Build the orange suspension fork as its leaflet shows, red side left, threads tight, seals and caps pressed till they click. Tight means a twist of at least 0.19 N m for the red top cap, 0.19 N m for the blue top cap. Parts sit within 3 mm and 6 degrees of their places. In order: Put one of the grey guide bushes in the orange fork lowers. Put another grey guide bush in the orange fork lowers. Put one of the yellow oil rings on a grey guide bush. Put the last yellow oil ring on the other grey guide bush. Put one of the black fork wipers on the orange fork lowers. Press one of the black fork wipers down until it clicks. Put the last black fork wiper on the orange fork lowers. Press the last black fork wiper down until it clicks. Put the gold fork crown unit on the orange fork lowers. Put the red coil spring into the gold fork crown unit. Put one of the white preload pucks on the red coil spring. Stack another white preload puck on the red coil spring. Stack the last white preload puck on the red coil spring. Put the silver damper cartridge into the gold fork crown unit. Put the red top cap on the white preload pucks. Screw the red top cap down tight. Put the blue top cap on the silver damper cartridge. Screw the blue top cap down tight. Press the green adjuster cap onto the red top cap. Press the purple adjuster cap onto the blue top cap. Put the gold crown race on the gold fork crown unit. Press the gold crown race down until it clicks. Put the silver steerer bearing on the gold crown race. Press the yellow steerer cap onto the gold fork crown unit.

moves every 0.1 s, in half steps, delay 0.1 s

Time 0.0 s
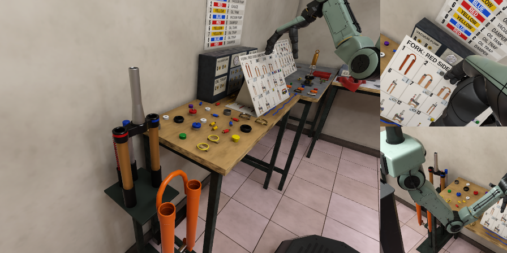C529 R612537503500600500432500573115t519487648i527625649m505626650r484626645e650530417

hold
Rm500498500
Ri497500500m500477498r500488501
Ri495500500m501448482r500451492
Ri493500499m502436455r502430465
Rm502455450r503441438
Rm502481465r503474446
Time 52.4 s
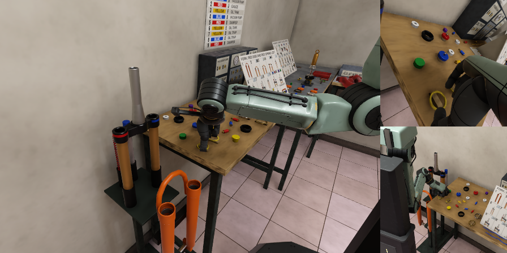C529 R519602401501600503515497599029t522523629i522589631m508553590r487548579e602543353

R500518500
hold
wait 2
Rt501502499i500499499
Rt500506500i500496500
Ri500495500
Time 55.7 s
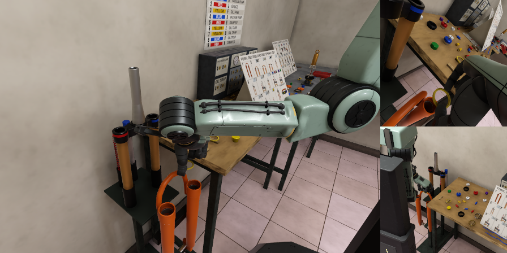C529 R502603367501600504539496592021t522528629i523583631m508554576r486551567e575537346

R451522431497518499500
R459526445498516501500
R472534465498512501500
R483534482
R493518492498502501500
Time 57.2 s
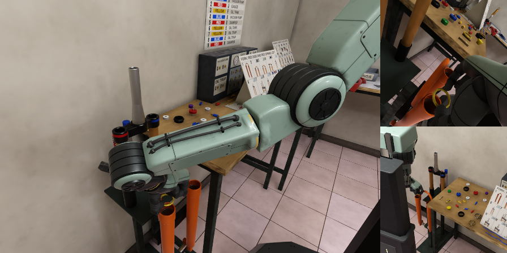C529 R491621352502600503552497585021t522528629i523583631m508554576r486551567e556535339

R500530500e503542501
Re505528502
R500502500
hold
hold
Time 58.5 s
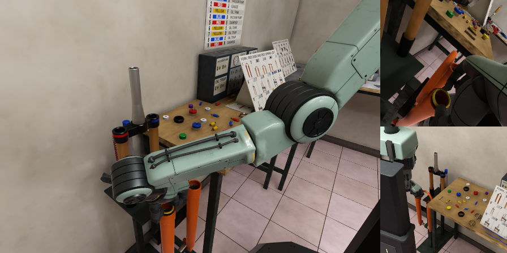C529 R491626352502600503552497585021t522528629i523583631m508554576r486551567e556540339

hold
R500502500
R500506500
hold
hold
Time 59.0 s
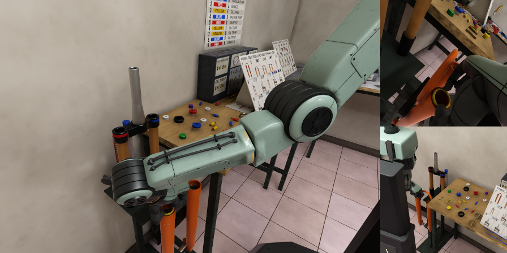C529 R491627352502600503552497585021t522528629i523583631m508554576r486551567e556540339

hold
Rt500503499i500496499
Rt499500500i500499500
Rt500499500i500501500
hold
Rt500498500i500502500
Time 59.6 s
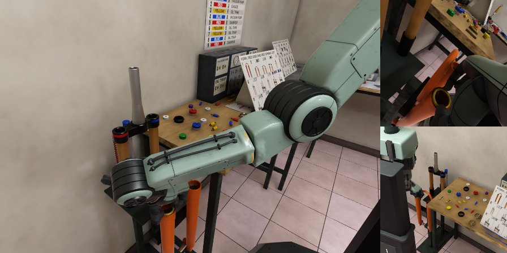C529 R491627351502600503552497585021t522528629i523583631m508554576r486551567e556540339

Rt500496500i499505500m500499506r500498505
Rt500496500i499505500m500498509r500499506
Rm500498509r500500508
Rm500500507r500499507
hold
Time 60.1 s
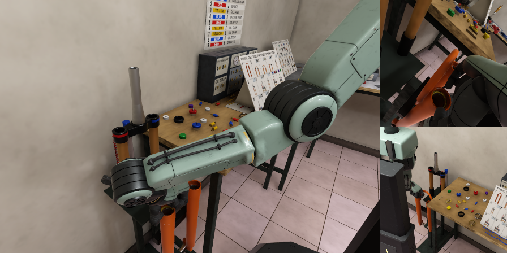C529 R491627351502600503552497585028t522523629i522589631m508551587r487550576e556540339

Ri500500499r500498504
Rm500500501
R500496500m500500501
R500492500
R502482499
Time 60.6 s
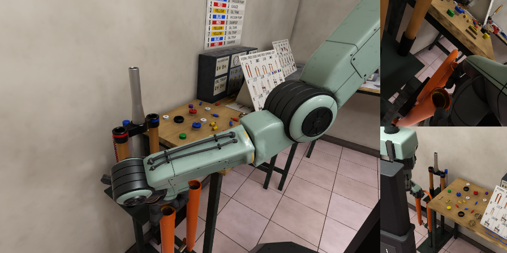C529 R490627351501600503552497585028t522523629i522589630m508552589r487548580e556540339

R502470499
R500472500
R501486502
hold
hold
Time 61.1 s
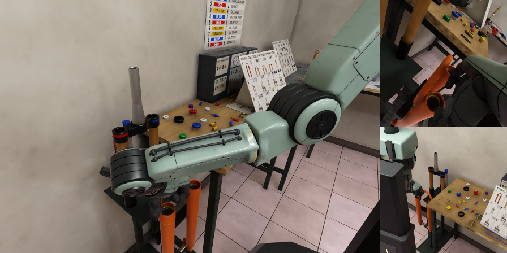C529 R491621351501600503552497585028t522523629i522589630m508552589r487548580e558542340

hold
R507486492498490501500
R520474487495478503500
R537476496495472503500
R548482508496470502500
R553486514499468503500
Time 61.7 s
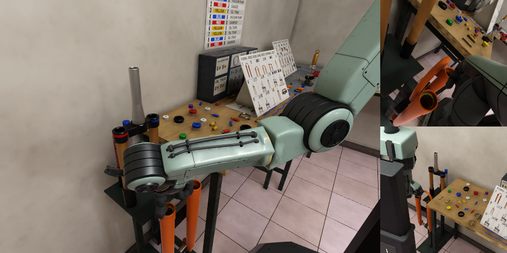C529 R495617350500600500540500592028t522523629i522589630m508552589r487548580e569547341

R558482523500468500500
R566472537499470498500
R570464551500472496500
R572460561502474492500
R567458569504478486500
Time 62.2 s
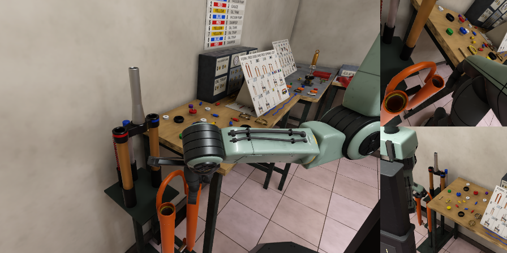C529 R513609360501600499509501600028t522523629i522589630m508552589r487548580e600556350

R560460574505482484500
R554460580506484481500
R546462586506488478500
R537468594505492475500
R525474598505494472500
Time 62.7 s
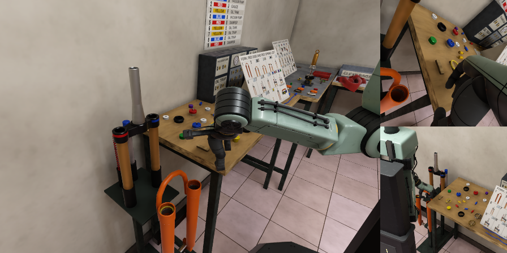C529 R529597382518598503493498600028t522523629i522589630m508552589r487548580e609557352

R509484602508496468500
R493496606507498467500
R483506603505498468500
R482512594505498475500
R489514572505500484500
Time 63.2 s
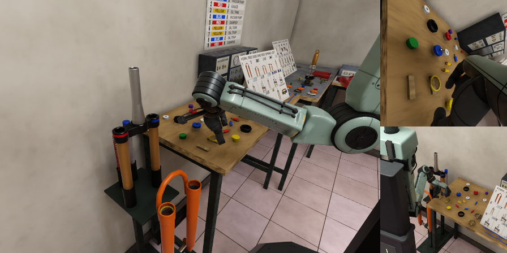C529 R531595410545589506490498599028t522523629i522589630m508552589r487548580e593555356

R497506536
R500502509
hold
R500500500
R500504500
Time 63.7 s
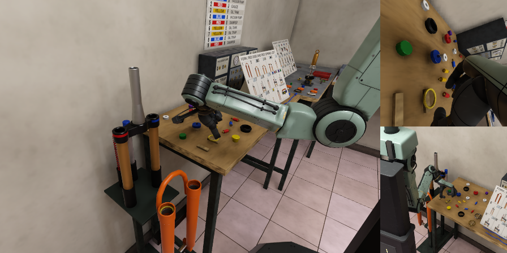C529 R530597417549587508490497599028t522523629i522589630m508552589r487548580e591555358

R500518500
R500530500
R500534500
R500528500
R502514499
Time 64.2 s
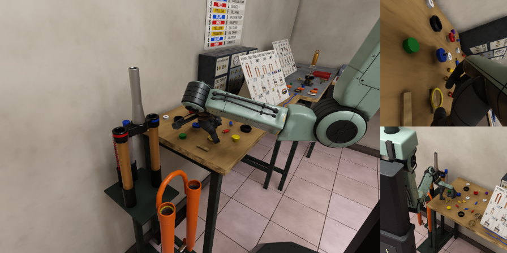C529 R530602417550586508490497599028t522523629i522589630m508552589r487548580e591555358

hold
R500500500
hold
Rt500503499i500498500
Rt500506499i500495500
Rt500505500
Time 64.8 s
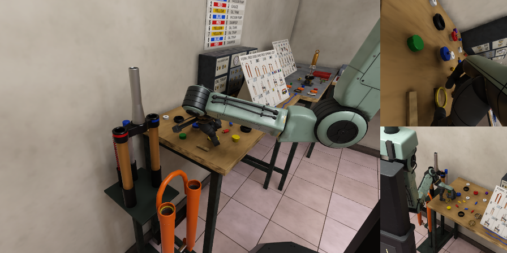C529 R530604417549587508490497599026t522525629i522588630m508552589r487548580e591555357

Rt500504500i500495500
Ri500495500
Rt500502500i500495500
Rt500499500i500499500
Rt501501499i501497498m500500498r500501498
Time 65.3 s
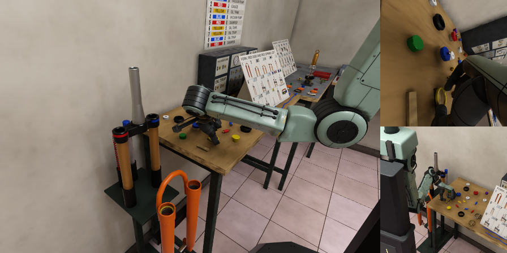C529 R530604417549587508490497599019t522529629i523582631m508552589r487548580e591555358

Rt501504498i501495497m500500496r500500496
Ri501496498
Rt501506498i501494498m500500496r500500496
R500496500i501493498m500500496r500500497
R500490500m500500496r500500497
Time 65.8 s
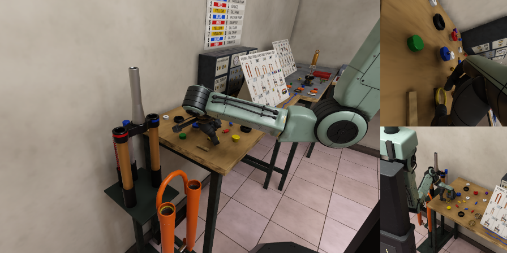C529 R530604417549587508490497599019t522529629i523583630m508552585r487548575e591555357

R500480500t500505498m500500496r500501497
R500478500
R500488500m500500496r500501497
hold
Rm500501497r500501497
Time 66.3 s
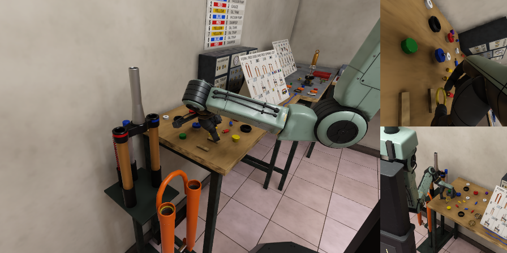C529 R530600417549587508490497599019t522529629i523583631m508552578r487550570e591555358

hold
R493494492500498500500
R476482472500496500500m500501499r500502499
R457478450500494500500
R443488433499492498500
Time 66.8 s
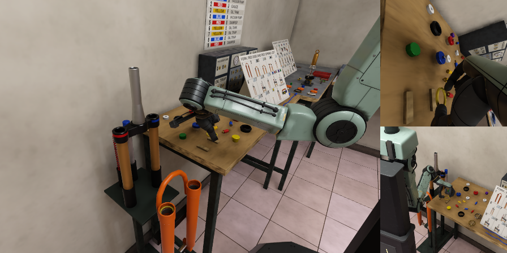C529 R525597411549587510487496599020t522529629i523583631m508554576r487552567e588554357

R437502425499492498500
R436510423500492500500
R444518421498492501500
R457526416498492501500
R475538420498494501500
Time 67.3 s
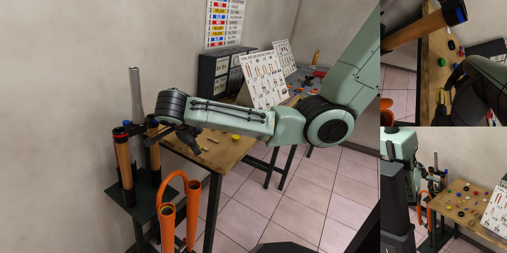C529 R510600392549586514479496598020t522529629i523583631m508554575r487552567e579552353

R501556434498496501500
R516564453
R518562474
R512552489
R507544496
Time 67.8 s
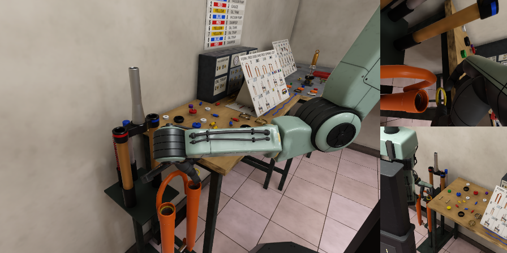C529 R511616378548586515477496597020t522529629i523583631m508554575r487552567e578552349

R502540499
R502536499
R500530500
R500516500
hold
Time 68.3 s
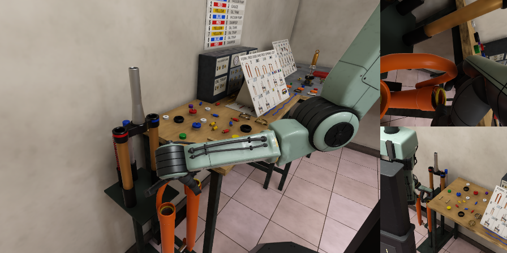C529 R511625378548586514477497597020t522529629i523583631m508554575r487552567e577551348

hold
hold
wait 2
R500504500
R499508498
hold
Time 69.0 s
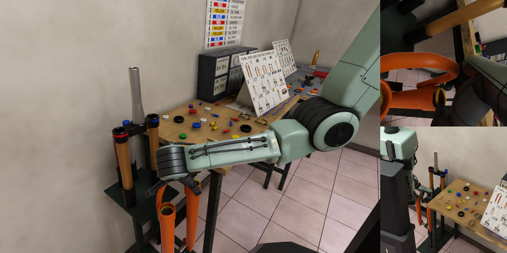C529 R511626377548586514477497597020t522529629i523583631m508554575r487552567e577551348

hold
hold
Rt500504499i501495498
Rt500501500i500498500
Rt500499500i500501500
Rm500500501r500500501
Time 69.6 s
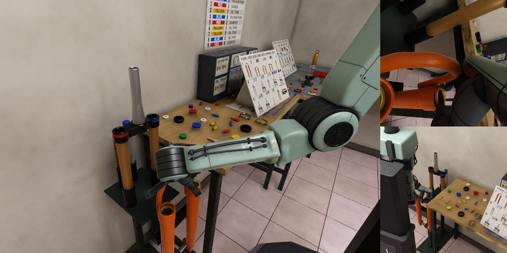C529 R511626377548587514477497597019t522530629i523581630m508554575r487552567e577551348

Rt500495500i499506500m500499506r500498505
Rt500494500i499506500m500499507r500499506
Rm500500507r500499506
Rm500500507r500499506
Rm500499506r500498505
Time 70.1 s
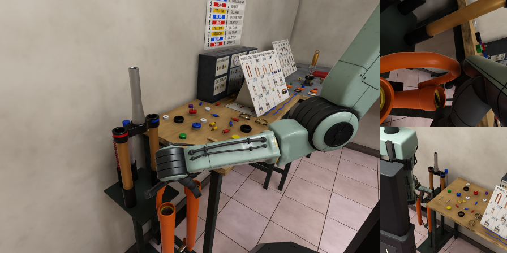C529 R511626377548587514477497597029t522523629i522589631m508553585r487550575e577551348

Rm500499505r500498504
R498498501
R498494501r500500502
R500488500r500500501
R503476501
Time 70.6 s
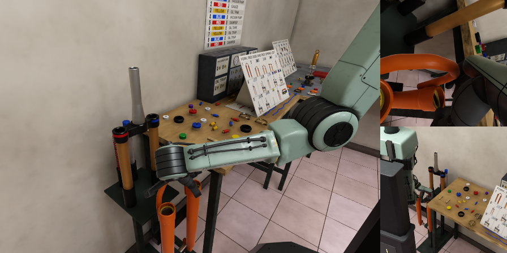C529 R511625377548587514477497597028t522523629i522589631m508552590r487549580e577551348

R500466500
R500476500
hold
hold
hold
R500484500499500503500
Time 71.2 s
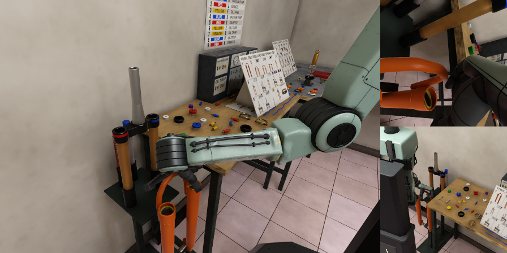C529 R511620377548587514477497597028t522523629i522589631m508552590r487548580e578552349

R503468496498500505500
R512468484495500516500
R521476468491502530500
R532486449486502542500
R535494438486504546500
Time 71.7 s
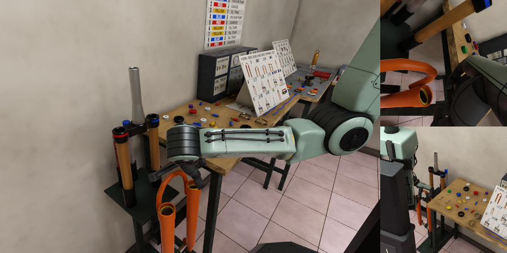C529 R513613372532594509478498598028t522523629i522589631m508552590r487548580e595556349

R525498457490504533500
hold
hold
hold
hold
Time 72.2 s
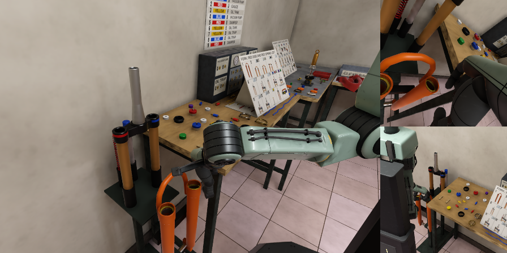C529 R517613364513599504480499598028t522523629i522589631m508552590r487548580e604557350

hold
R502500499
R502502499
hold
hold
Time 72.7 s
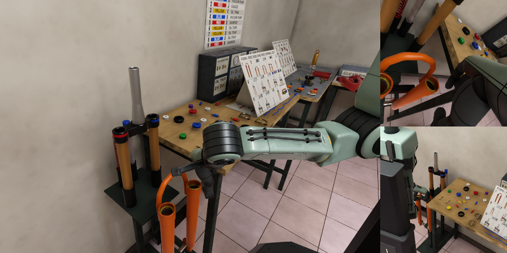C529 R517613364514599504480499598028t522523629i522589631m508552590r487548580e604557350

hold
Rt503502501i500503501m500500501
Rt528517504i500520507m499502517r500499506
Rt552541496i501548506m497530551r498507536
Rt555563480i505569489m497590554r494554562
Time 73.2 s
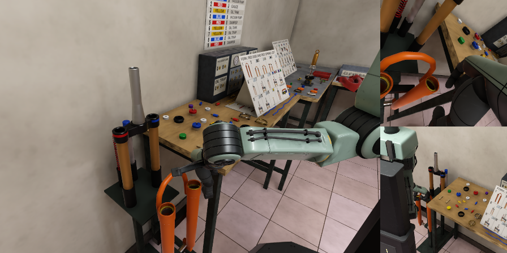C529 R517613364514599504480499598026t540532633i521602636m507552601r487547584e604557350

Rt529573463i509554482m499625511r485610538
Rt498562462i510527485m501597479r493608503
Ri508510492r498576471
Rt491515487i505505496m496508494r494533483
R513498525t495499504i503495505m496485508r495513492
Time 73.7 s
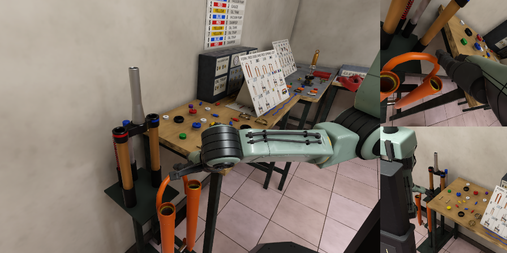C529 R515614361513599503478500597032t578619591i532667621m511672633r486642640e603557350

Rt491488516i503480517m496418516r493470507
Rt481479523i503473521m495381474r497419485
Rt472477517i501472518m499404435r495406445
R503500501t477486509r501442430
Rt486493502i500490504r501485450
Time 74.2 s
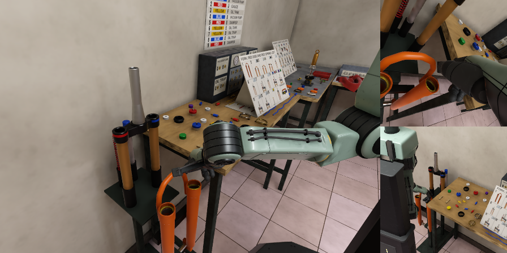C529 R517613365514599504479499598000t549599612i537638643m506548596r485548605e604557351

R499500498t496498499m500500492
R499502498500500500500t499497500m500501494r501500494
R504508491499500507500
R512524475494502522500
R513530470493502524500r500500499
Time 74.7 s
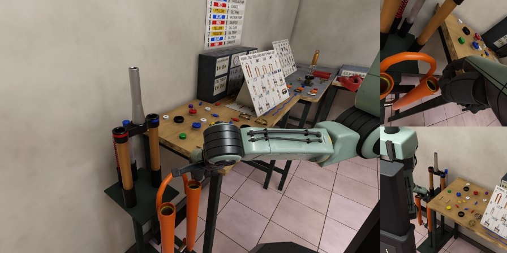C529 R517615363509600503480499598000t541594613i537632645m507549577r487545572e608557351

R507516483496500514500
R500504496498500505500
hold
R500500500
R501510502
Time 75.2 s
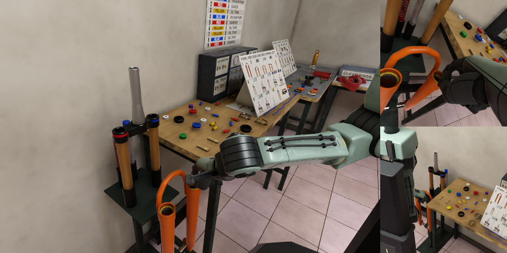C529 R518618359500600500481500598000t541593613i537632645m507549577r487545571e612557352

R503530501
R500544500
R500548500
R500542500
R500532500
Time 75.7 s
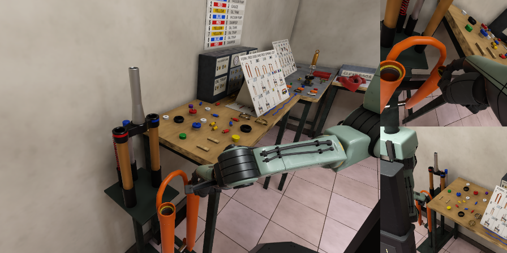C529 R518628360500600500481500598000t541593613i537632645m507549577r487545571e611557352

R501524502
R500516504
R498508505
R499502507
R500498509
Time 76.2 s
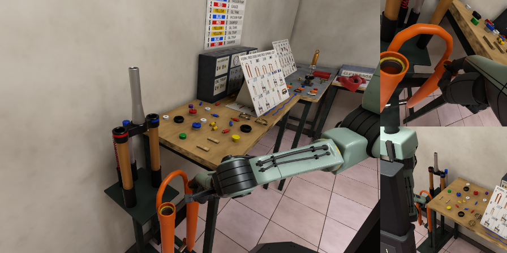C529 R518633360500600500481500598000t541593613i537632645m507549577r487545571e610557352

R500498509
R501498506
R500498504
R500496504
R500496504t500502497
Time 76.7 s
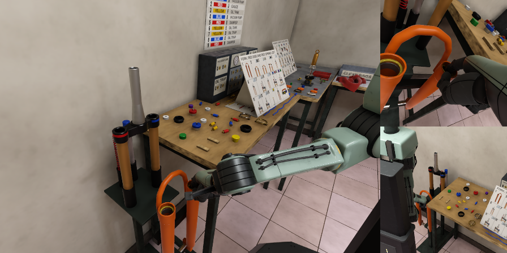C529 R518632362500600500480500598000t542591615i537632645m507549577r487545571e610557352

R500496504
R500494504t499504495
R500494504i500500501
R500494504t499505494
Rt499506493
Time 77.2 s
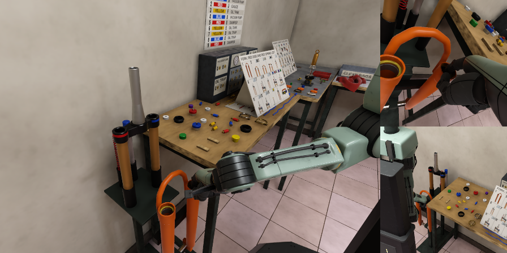C529 R518631362500600500480500598000t542590616i537632645m507549577r487545571e611557352

R501496502t500503496
R501498497t500499501i500502499
R500500491t500498503i499502499
R501498488
R501488488
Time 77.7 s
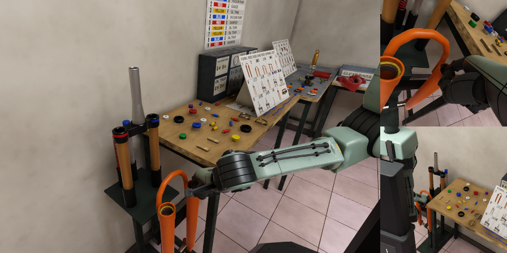C529 R518631361500600500481500598000t541594612i537632645m507549577r487545571e611557352

R501468493i500499500
R500442496
R507436501
R521454505
R525474505
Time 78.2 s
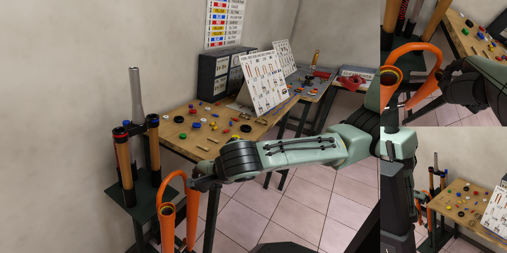C529 R519620360499600500481500598000t541594613i537631645m507549577r487545571e613557352

R515490503
R503498501
hold
hold
hold
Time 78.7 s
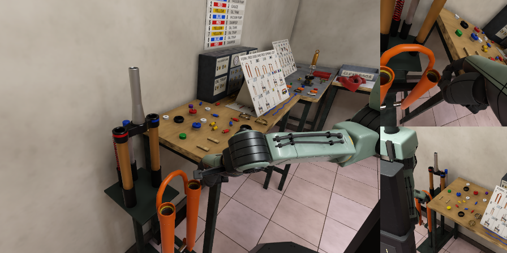C529 R522616361500600500481500598000t541594613i537631645m507549577r487545571e616557353

hold
Rt500493508i498500501m500500501
Rt497471526i492498502m500501504r500501501
Rt488429538i487495503m501501507r500501504
Rt485414527i489494502m501503510r500502507
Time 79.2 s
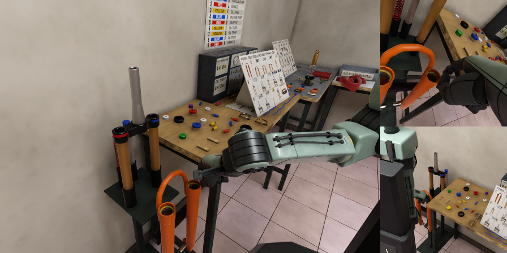C529 R522616361500600500481500598000t541584624i534631646m507549579r487545571e616557353

Rt484430509i492495502m501503508r500502507
Rt488458496i495498501r500502505
Rt493480495m500501502
hold
R500496500t499501500i500498500
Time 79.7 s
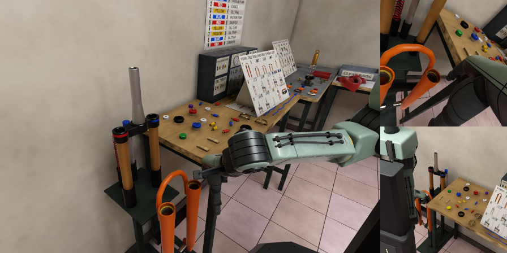C529 R522616361500600500481500598081t520489648i520625648m508552589r487548580e616557353

R497474499t500507501i500496501
R496446500t500510501i500494501
R497426511499508498500t500511500i500494500
R504418528499516498500t500510500i500494499
R518430550500522500500t500511500
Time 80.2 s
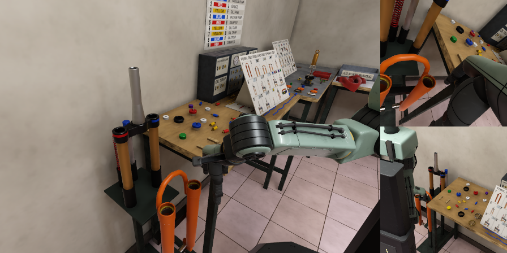C529 R522603362500600500485500599064t520500649i520613651m508552589r487548580e614557353

R536452571502528499500t500511500i500494499
R549470583502528499500t500511500i500492500
R553478585502528499500t500510500i500490500
R555484586502528499500t500503500i500490500
R555490586502526499500t500503500i500496500
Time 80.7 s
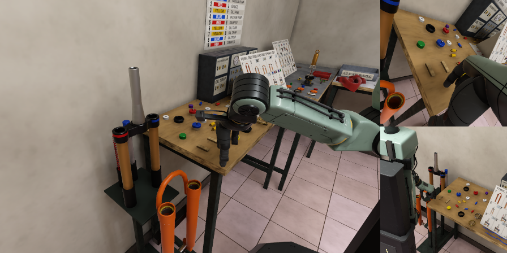C529 R533592383499600499510501600041t520516649i520601650m508552589r487548580e619556351

R554494587502524499500t500502500i500495500
R554496587504524498500t500501500i500498500
R554498587504526498500t500504500i500493500m500500498r500500498
R554498587504526498500t499501500i499498500m500500501r499500500
R553500590504526498500t500502500i500497500m500500501r500501500
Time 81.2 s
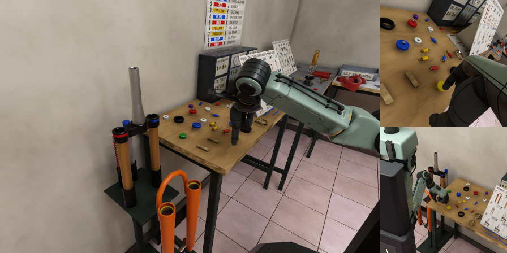C529 R547591404499600499530501595036t520518649i520594650m508552589r487548579e621556348

R552502588502526499500t500499500i500501500r500500501
R550504589502528499500i500501500
R547508591504530498500
R541516585504528498500
R533522571504522498500
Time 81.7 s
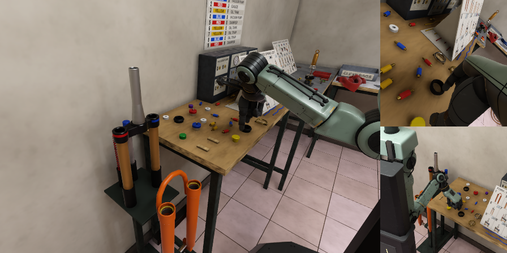C529 R561591428499600499554502584035t519519649i520593650m508552590r487548580e613557349

R521518543504514498500
hold
hold
hold
hold
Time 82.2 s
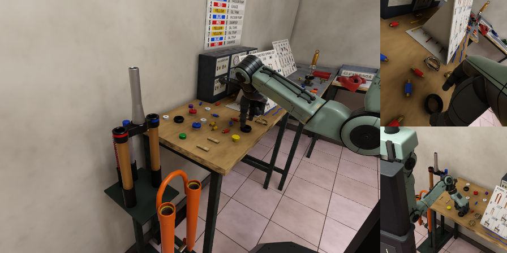C529 R566595438500600500563500578035t519518649i520593650m508552590r487548580e609557353

hold
hold
R498500501
hold
hold
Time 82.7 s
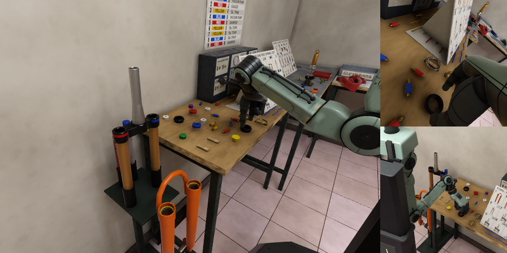C529 R565595438500600500563500578035t519518649i520593650m508552590r487548580e609557353

hold
R500516500
R500530500
R502534499
R503530501
R500518500
